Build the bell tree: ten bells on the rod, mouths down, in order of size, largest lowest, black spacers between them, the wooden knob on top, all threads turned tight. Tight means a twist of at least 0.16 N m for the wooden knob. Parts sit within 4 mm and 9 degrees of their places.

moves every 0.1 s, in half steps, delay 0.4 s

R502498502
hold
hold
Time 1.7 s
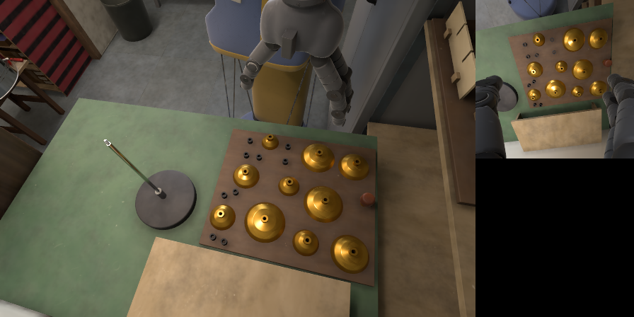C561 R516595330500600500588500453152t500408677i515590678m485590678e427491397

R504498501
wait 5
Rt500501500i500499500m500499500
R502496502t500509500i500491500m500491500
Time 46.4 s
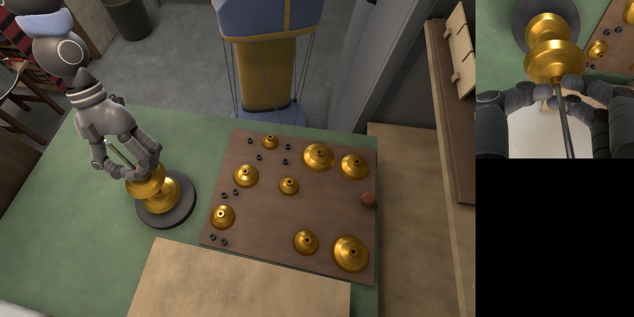C561 R431630310513589457599485499000t500487660i515517662m485499657e346542426

R502514500t500503498i500495498m500499499e490532496
Rt500499500i500501500m500501500e494516501
Rt500498500i500502500m500502500
R502498502t500496500i500504500m500504500
Rt500495500i500504500m500505500
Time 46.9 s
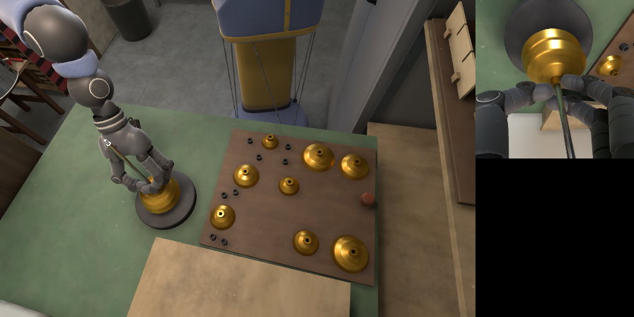C561 R431647310513589457599485499000t500487660i515518662m485499657e344553422

Rt500489500i500511499m500519502
Rt500492499i500507498m500519502
R504496503i500502498m500515502
Rt500499499i500496499
Rm500503501
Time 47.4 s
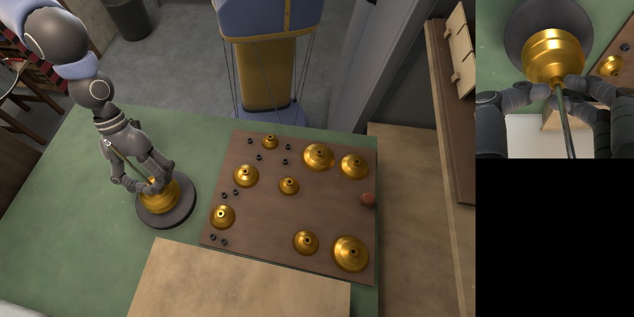C561 R431648310513589457599485499009t500482660i515522662m485504657e343555422

hold
hold
hold
R502492529
R504488555
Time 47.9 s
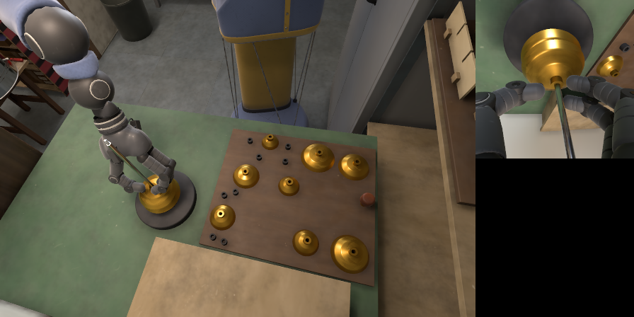C561 R432647310513589457599485499025t500475659i515524660m485522660e343554422

R508484568498494500500e473510542
R516484569500486500500
R528490555502478500500
R539498538502470500500
R554500533502464500500
R563500536500464500500e500502498
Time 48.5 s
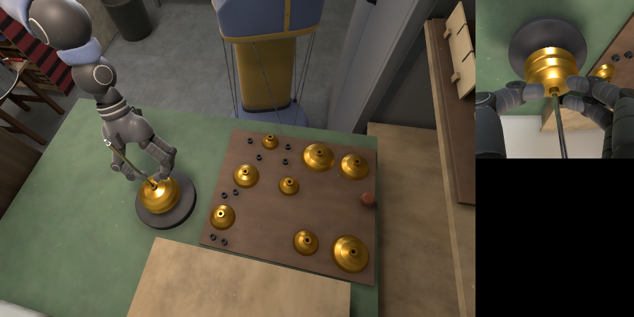C561 R432646320514589456599484501025t500475659i515523660m485523660e339556428

R575500540500464500500e506496489
R584502543500464498500e513494480
R591504542500468498500e521492469
R593504541502470500500e525490459
R593506541502472498500e529490458
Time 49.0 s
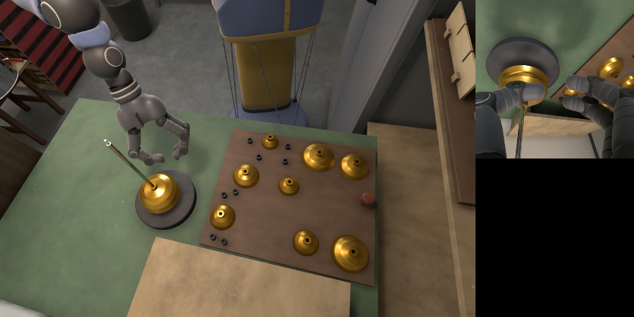C561 R444645332525589462595485528025t500475659i515523660m485523660e338557431

R595506541500472498500e533488457
R595504541500472498500e538488453
R593508541500474498500e540490452
R582522535500478498500
R564534528500482498500
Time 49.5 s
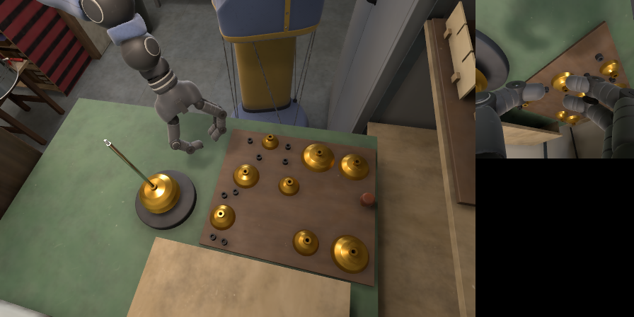C561 R468647343535589472582485555025t500475659i515523660m485523660e346552420

R540546518500488498500
R521550509500494498500
R509550505e502528484
R504544503
R502524502
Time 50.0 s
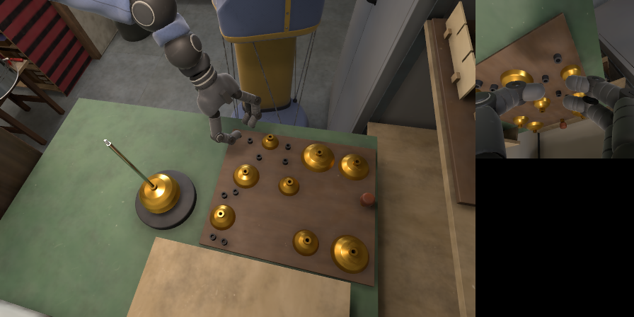C561 R491653353541589481568485572025t500475659i515523660m485523660e358549405

R502508502
hold
hold
hold
hold
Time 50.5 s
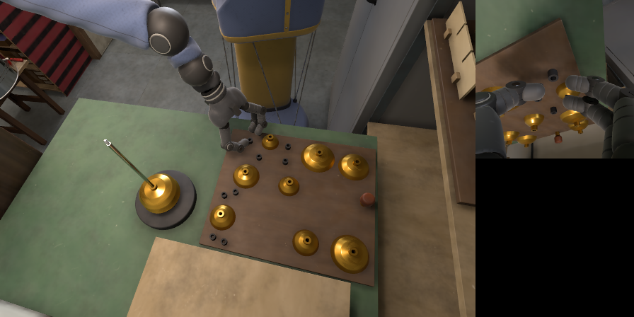C561 R494665354542589483565484574025t500475659i515523660m485523660e360555400

hold
R502498500
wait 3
R501502504
R501508504
R502510502
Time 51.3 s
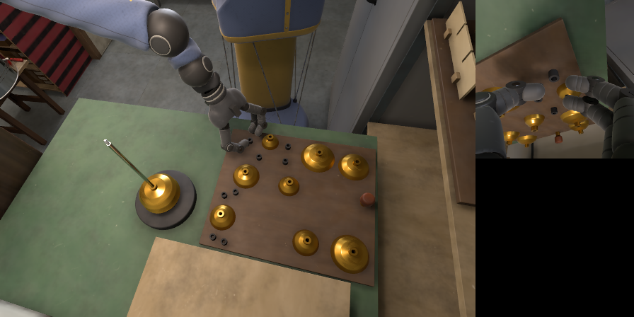C561 R494665353542589482566484574025t500475659i515523660m485523660e360555400

R502510502
R502510502
R502508502
hold
hold
Rt500504500i500496500m500496500
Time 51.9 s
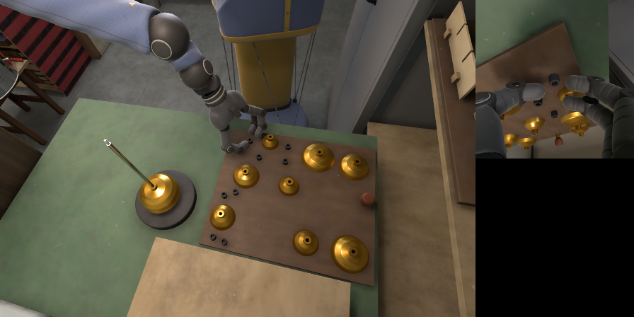C561 R494668354542589482565484574025t500475659i515523660m485523660e360557399

Rt500505500i500495500m500495500
Ri500495500
Rt500503500i500495500m500495500
Rt500503500i500495500m500495500
Rt500503500i500495500m500495500
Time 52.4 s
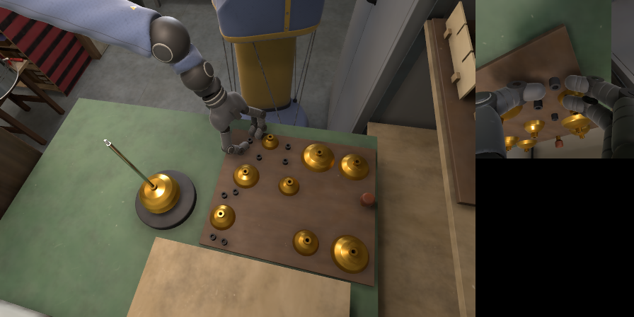C561 R494669354542589482566484574021t500477659i515522660m485521660e360558399

Rt500504500i500495500m500495500
Rt500504500i500495500m500495500
Rt500499500i500499500m500495500
Ri500500499m500495500
Rt500502498i500497498m500500499
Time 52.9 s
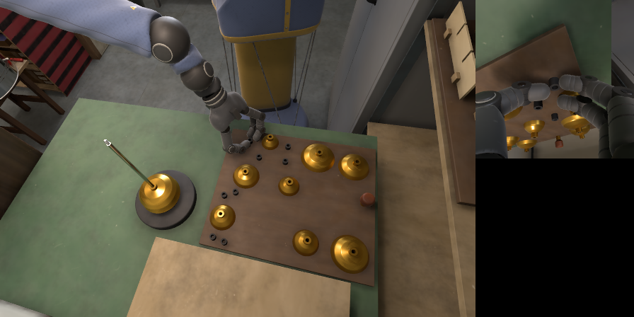C561 R494669354542589482566484574009t500482659i515514660m485514660e360558399

Rt500505498i500496498m500500499
R504494503t500506498i500495498m500500499
R504478503m500499499
R502458502500502500500i500493497m500498499e496476516
R502430502500506500500t500505497
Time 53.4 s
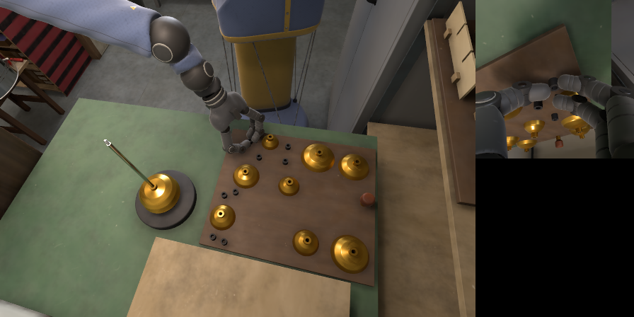C561 R494669354542589482566484574005t500483658i515513660m485508659e360558399

R502406502500508502500
R492394497500512502500e491452535
R483396489500514500500e485454542
R471400481500518500500e480462548
R458408473502522500500e479472547
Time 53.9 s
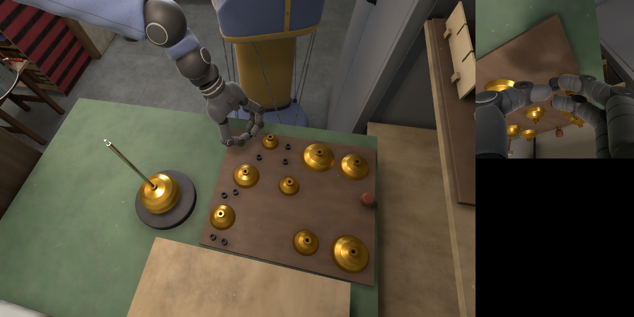C561 R494658354542589481568484572003t500484659i515514661m485507658e359552402

R449414464502524500500e477480545
R442422459500526502500e477484541
R438426456500528502500e480486539
R438428456500528500500e482488536
R438428456500526502500e485488530
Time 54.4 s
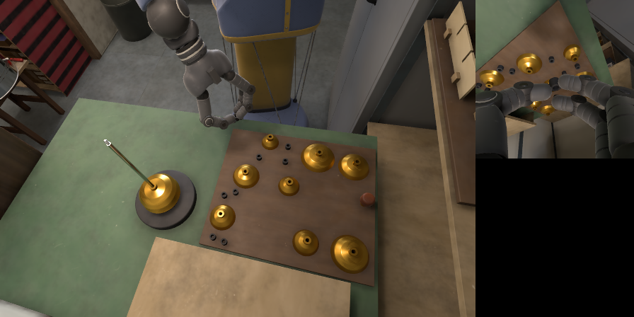C561 R486631348538589474579483559003t500484659i515514661m485507658e356540413

R436428456500526502500t500505498i500492496e492486527
R436428456500528502500e494484523
R436428456500528502500e499482518
R438428456500528502500e502480516
R438430456500528502500e504480513
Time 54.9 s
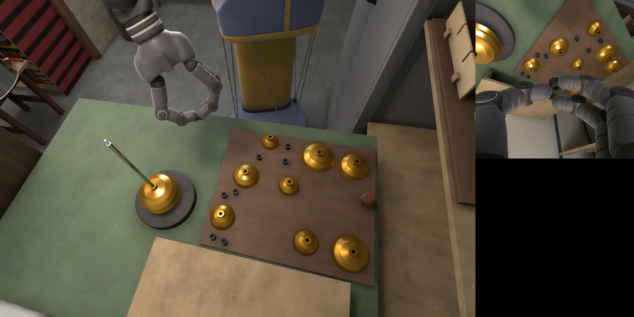C561 R468611335531589466591483538003t500484659i515514661m485507658e351535423

R436432454500526502500e507480509
R434440453500526502500e507482505
R434462453500522502500e504492501
R436488456500518502500e498504498
R453510466498512502500
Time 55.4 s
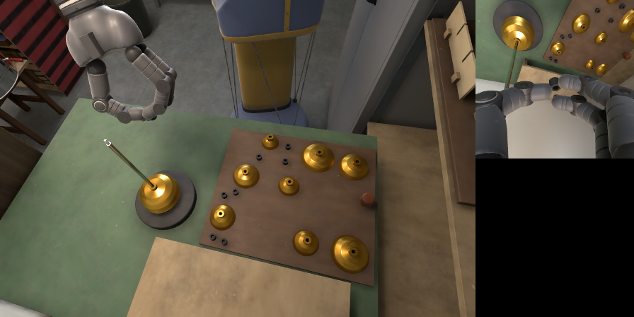C561 R449592323521589460598483514003t500484659i515514661m485507658e351530429

R474520482498506502500
R491514493
hold
hold
hold
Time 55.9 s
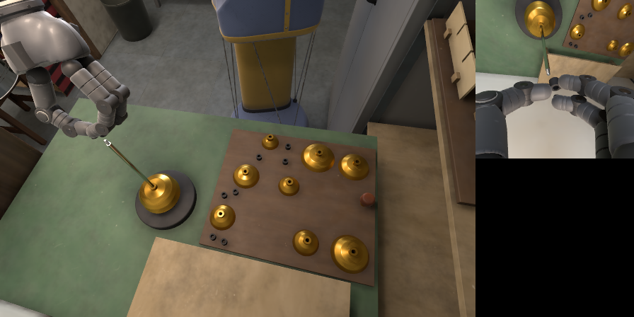C561 R433588311515589457599483498003t500484659i515514661m485507658e351528429

hold
hold
R501498504
R501500506
R501502504
R504508503
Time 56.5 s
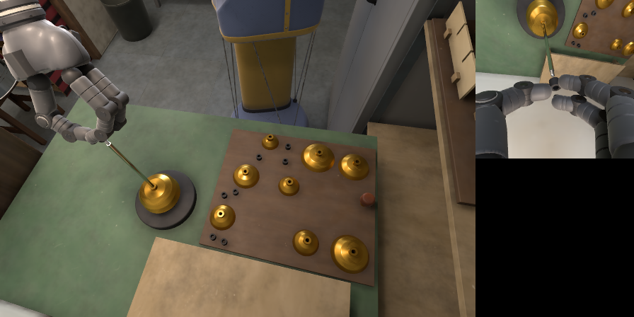C561 R432589310514589457599483498003t500484659i515514661m485507658e351529429

R504514503i500491495
R504516503
R504516503
R501514504
R501508504
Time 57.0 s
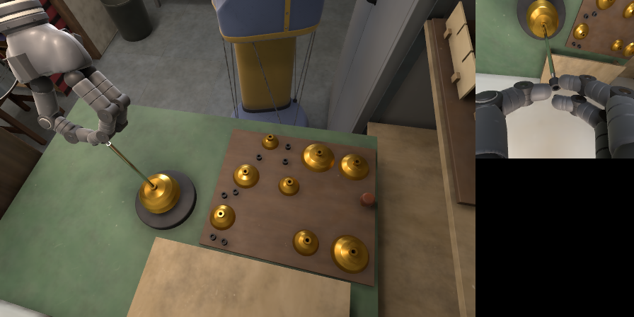C561 R432591311514589457599483498003t500484659i515514661m485507658e350530429

hold
hold
hold
R502522502
R502550502e490522496
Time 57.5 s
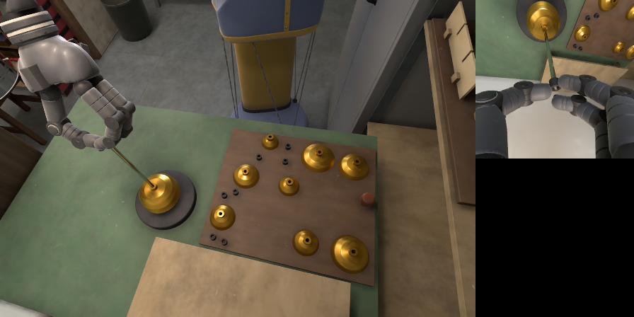C561 R432595311514589457599483498003t500484659i515514661m485507658e349532429

R502572500e486530496
R504582501e485540492
R502588502e483544493
R502590502
R502590500
R502586500
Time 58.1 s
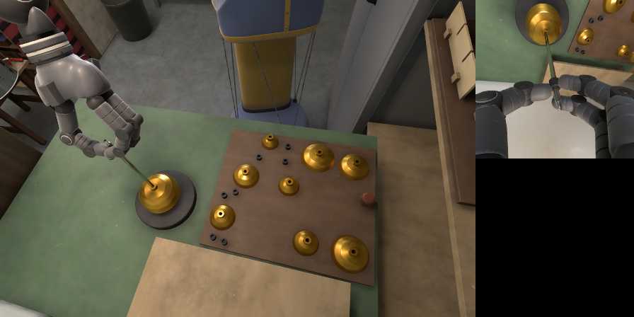C561 R432605311514589457599484498003t500485659i515514661m485507658e348536428

R502584500e491536491
R502576500
R502554502
R502532502t500503499i500493497
R502512500t500501500i500498499
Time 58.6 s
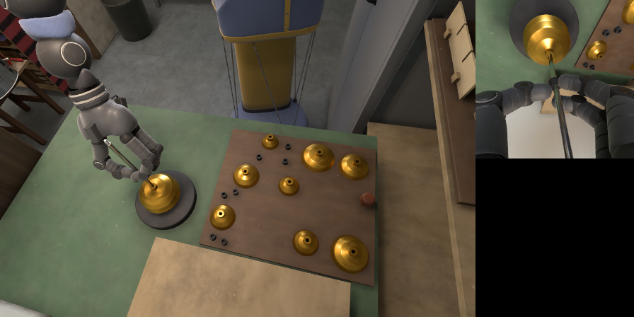C561 R432631311514589457599484498003t500485659i515514661m485507658e345547425

Rt500499500i500501500m500501500
Rt500498500i500502500m500502500
Rt500496500i500504500m500504500
R504498503t500495500i500505500m500505500
Rt500492499i500509499m500513501
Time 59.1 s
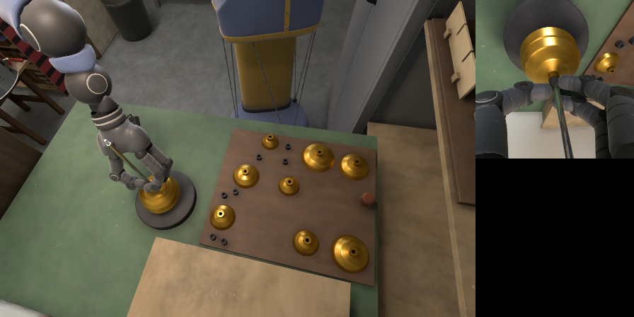C561 R432645311514589457599484498003t500484659i515514661m485507658e344552423

Rt500495499i500506499m500512501
Rm500509501
R502496502m500504501
Rm500502501
hold
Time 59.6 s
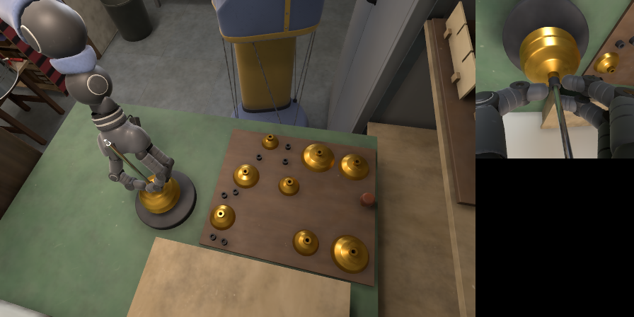C561 R432645311514589457599483498015t500478659i515520661m485513658e344552423

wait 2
R503492531
R507486560e481506531
R523484572e486498528
R546486570
R575492554
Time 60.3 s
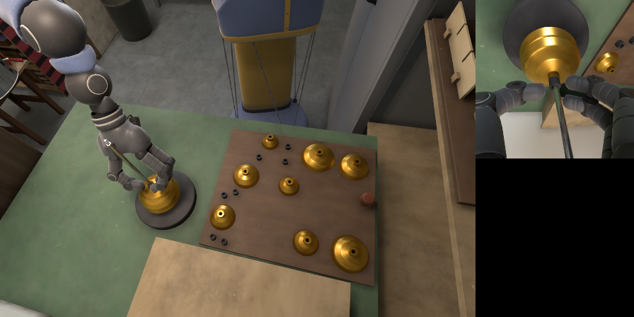C561 R432645311514589457599483498025t500476658i515523660m485523660e344552423

R597496537e542468452
R607500529502500502500e556458438
R609500529e560460436
R607500527e565466435
R606500522e569470434
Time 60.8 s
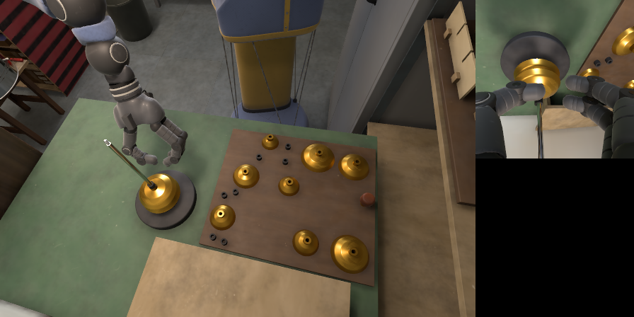C561 R442642327514589456599483498025t500476658i515523660m485523660e343550426

R609504517e575472431
R610506511500498500500e584474430
R610508507e587478433
R608508507e591482437
R606506506500498498500e590486443
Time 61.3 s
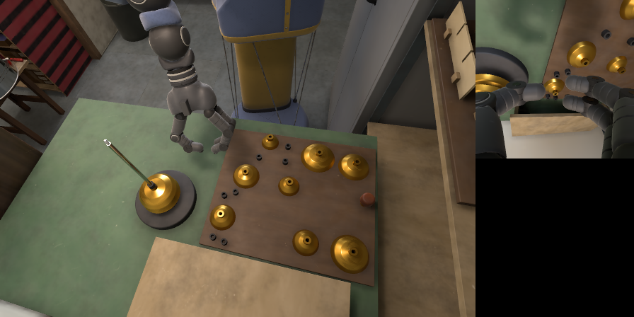C561 R471643334513589456599485497025t500476658i515523660m485523660e362537407

R608506507e596488444
R607508504e599494447
R609510505e603498451
R609510505e604500455
R604512506e599504461
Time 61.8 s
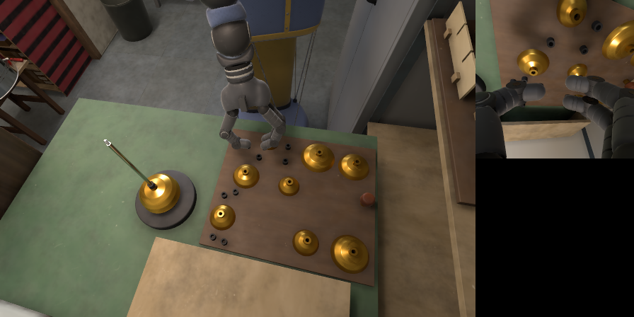C561 R501645335513589457599485498025t500476658i515523660m485523660e391529387

R586524505
R564538504
R540546504
R520544503
R506526503e508520489
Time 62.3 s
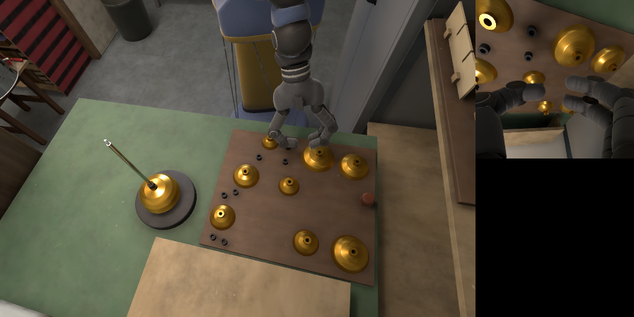C561 R530649336513589457599485498025t500476658i515523660m485523660e421526374

R502506502
hold
R502498502
hold
hold
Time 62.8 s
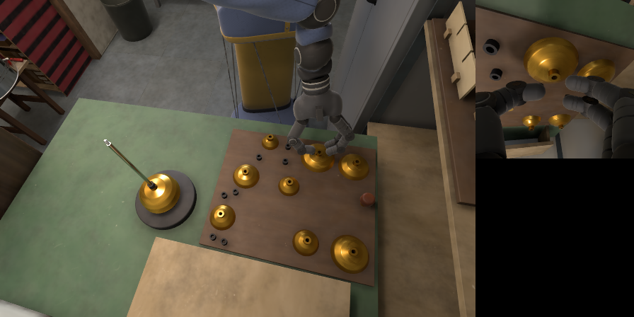C561 R540660336513589457599484498025t500476658i515523660m485523660e433533368

R502504500
R502510500
R502512500
R502510502
R502508502
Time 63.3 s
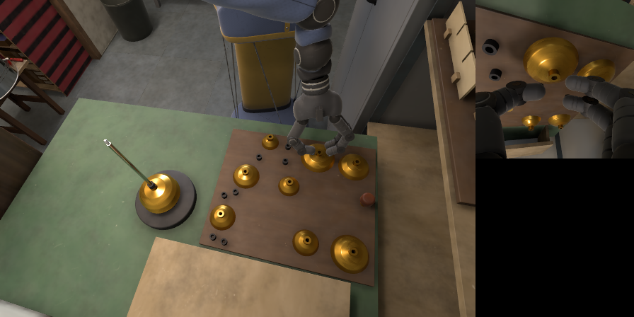C561 R540660336514589456599484499025t500476658i515523660m485523660e433533368

R504506503
R504502503
hold
R502498502t500505500i500495500m500496500
Rm500495500
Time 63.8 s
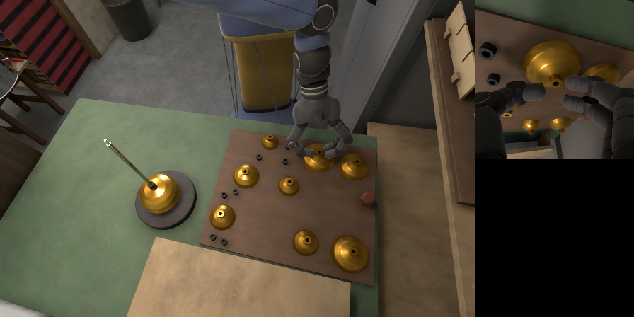C561 R540663335514589457599484499025t500476658i515523660m485523660e433536366

Rt500505500i500495500m500495500
Rt500503500i500495500m500495500
Rt500502500i500495500m500495500
Rt500503500i500500499m500495500
Rt500503500m500495500
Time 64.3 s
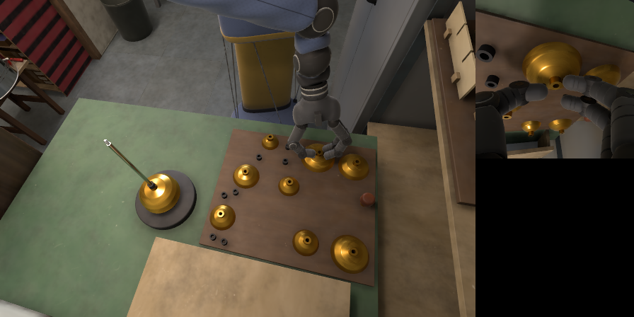C561 R540664336514589456599484499017t500480658i515519660m485519660e433536366

Rt500499500m500495500
Rm500495500
Rt500500499m500500499
Rt500506498i500496499m500498498
Rt500510495i500493497m500495496
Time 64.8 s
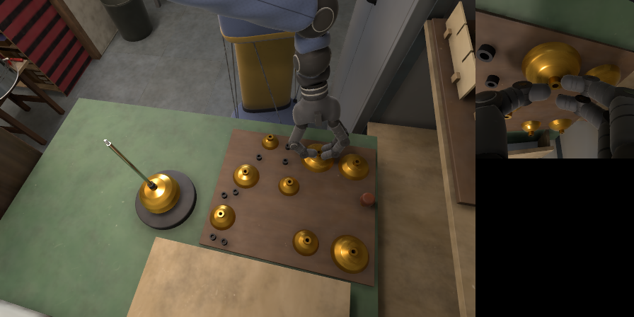C561 R540664336514589456599484499009t500483659i515518660m485512660e433536366

Rt500512494i500491496m500492496
Rt500510494m500494497
R502494502t500511494i500489495m500496498
R502478502i500488495m500497499
R502456502i500487495
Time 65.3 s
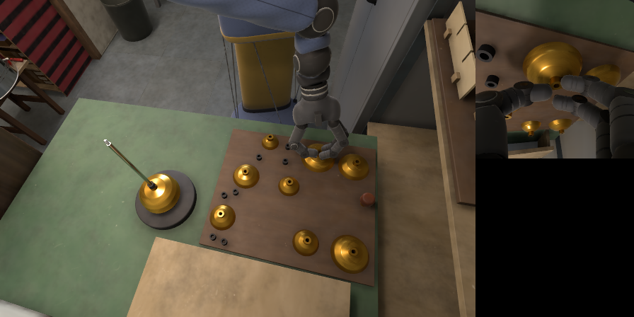C561 R540664336514589456599484499004t500485658i515517659m485506657e433536366

R502426502t500511493m500498500e486456524
R501404504e483442534
R499390504t500512493i500486494m500498500e476442539
R494390501e470448540
R484392498e463452543
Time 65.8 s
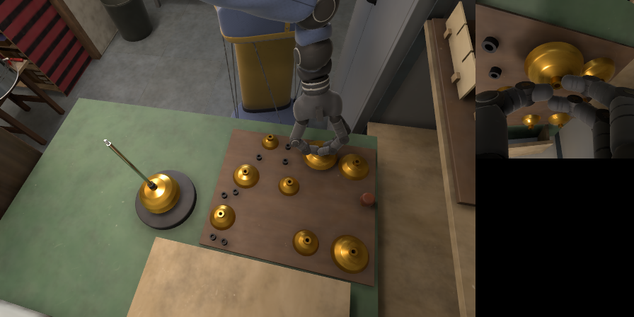C561 R540658335514589456599484499001t500486659i515518660m485501655e432533368

R477396494t500512492i500484493m500497499e457456544
R467396493e451462545
R459402492500500502500e444466546
R447408490e438474547
R437414486e430482546
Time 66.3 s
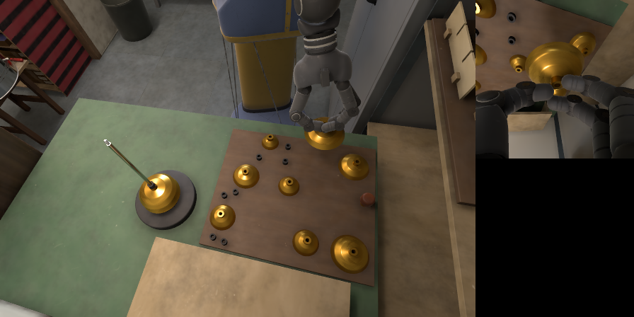C561 R537629335514589456599484499000t500487659i515518661m485501656e425517379

R426424484e424490545
R418434481e422498547
R414446481e423506543
R410452480e423512543
R406462479e423518543
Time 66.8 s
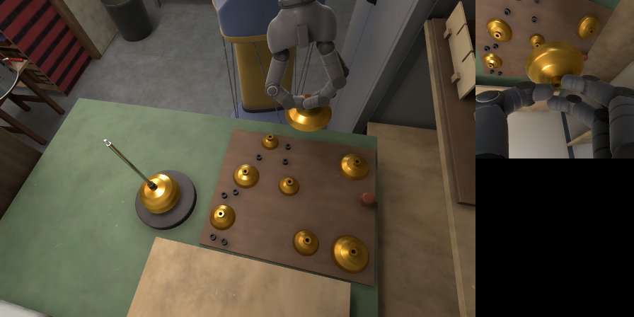C561 R522604332514589456599484499000t500487659i515518661m485500656e409508392

R402468479e425524541
R400472478e427526539
R400476478e431528540
R402478479e435528539
R402476479e439528539
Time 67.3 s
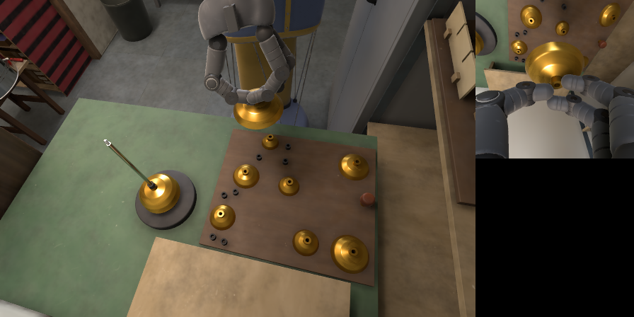C561 R496591325514589456599484499000t500487659i515518661m485500656e388509406

R400476476e448514549
R400478478e457502554
R402476479e458508548
R404478479e458522536
R406486479e459530528
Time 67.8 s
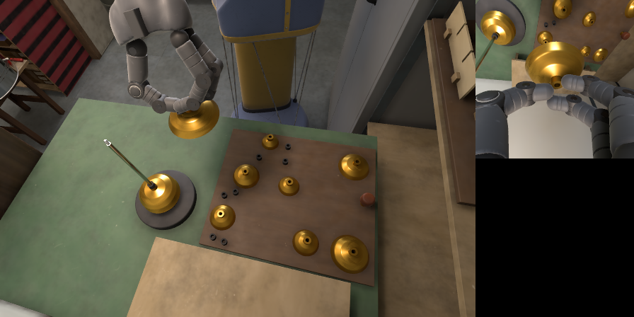C561 R467585319514589457599484499000t500487659i515518661m485500656e369516417

R414496481e464530523
R437504486e474526514
R461508492e480522509
R482504497e489512504
hold
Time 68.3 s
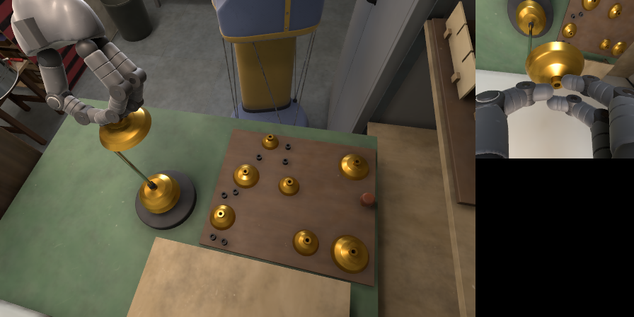C561 R440581312514589457599484499000t500487659i515518661m485500656e357519429

hold
hold
hold
R502506502
R502518502
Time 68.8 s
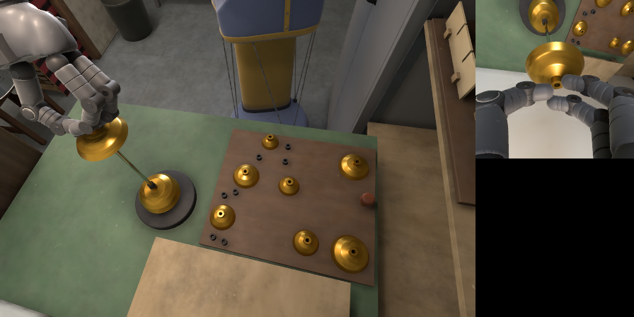C561 R431583310514589456599484499000t500487659i515518661m485500656e353523432

R502528502
R504532503
R504528503
R503522505
R501518504
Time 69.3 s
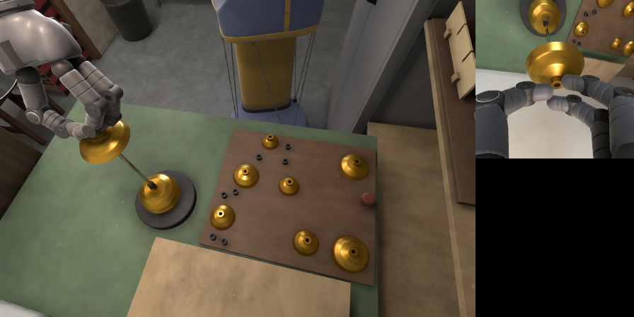C561 R431586310513589456599485499000t500487659i515518661m485500656e353524432

R502514502
R502506502
hold
hold
hold
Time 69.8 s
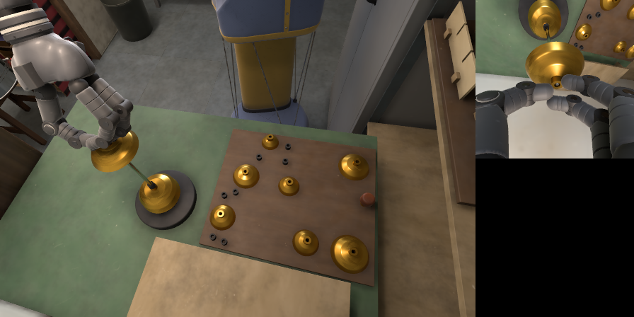C561 R431594310513589456599485499000t500487659i515518661m485500656e351528430

hold
R504520503e494510501
R504546503e488520498
R502564502e485534494
R502576502e483540491
R502584502e483544489
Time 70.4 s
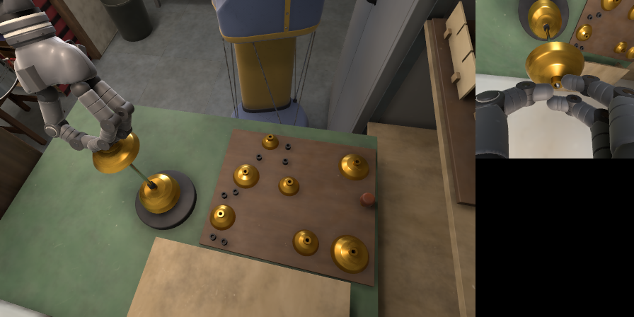C561 R431595310513589456599485499000t500487659i515518661m485500656e351529430

R502584502e483542489
R502582500e485540490
R502582500e485542490
R502578502e486550488
R502570500e482560487
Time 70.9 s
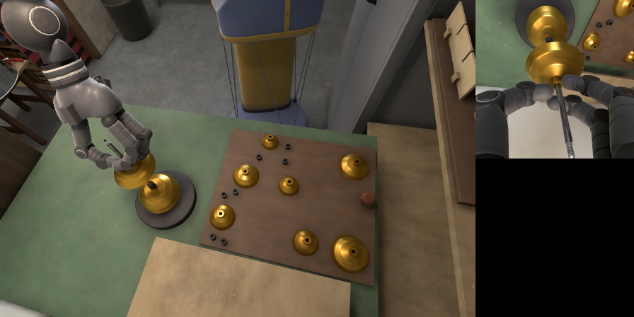C561 R431616310513589457599485499000t500487659i515518661m485500656e348536428

R502548500e485550490
R502528502t500509494i500488494m500498499
R502510502t500503498i500496498m500499499
Rt500499500i500501500m500501500
Rt500497500i500502500m500502500
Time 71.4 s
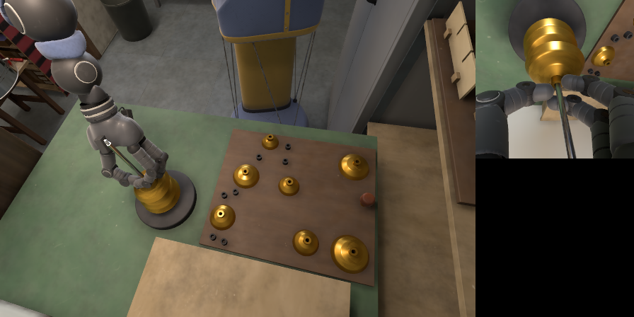C561 R431638310513589457599485499000t500487659i515518661m485500656e345547424

Rt500496500i500503500m500504500
Rt500495500i500504500m500505500
Rt500490499i500511499m500519502
Ri500508499m500518503
Rt500495500i500503499m500514503
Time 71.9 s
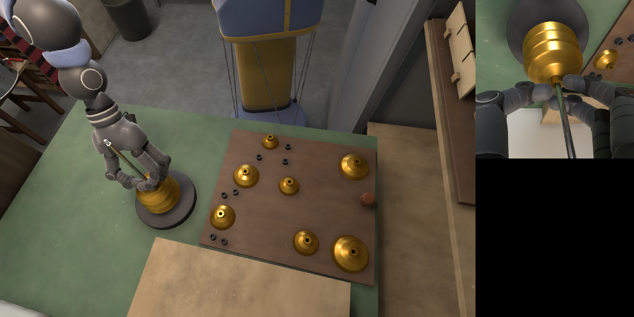C561 R431641310513589456599485499002t500485659i515520661m485501656e344551423

Rt500499500i500496500m500507502
Ri500495500
Ri500496500
hold
hold
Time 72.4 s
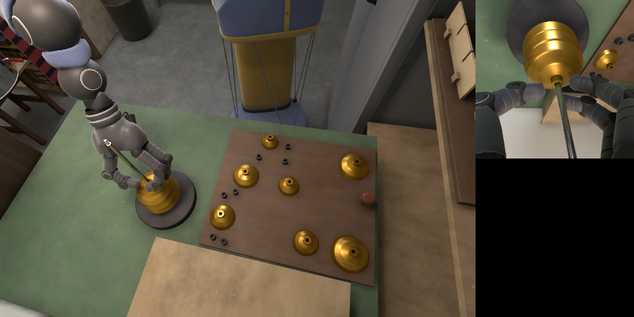C561 R431641310513589457599485499026t500475659i515528660m485520659e344551423

R502492529
R506488556
R518486568e481504529
R539488565e496492514
R567492549500502500500e517480484
R590498532502504500500e537470455
